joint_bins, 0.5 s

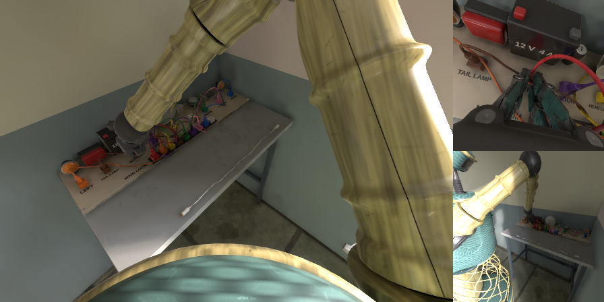R joints 130 -12 54 107 -107 -26 86, 594 366 55, 38 44 -82, 77 -64 1, 11. Torso joints 568. Base. Camera 129 2 566, 68 2 -73, 3 -100 0

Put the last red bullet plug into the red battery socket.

126 124 125 125 134 129 124 1 128 128 128 128
